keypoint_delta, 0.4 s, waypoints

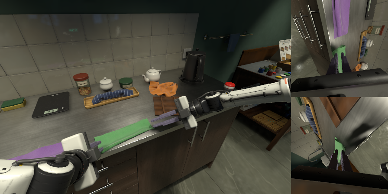R 44 419 431, -86 50 8, 36 71 -61, 14. L -175 419 306, -4 66 75, -36 -71 61, 14. Base. Head -25 33. Camera 1373, 0 55 84, 100 0 0

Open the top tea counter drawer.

R517455488518525515518520509 L471505433515489508510491509
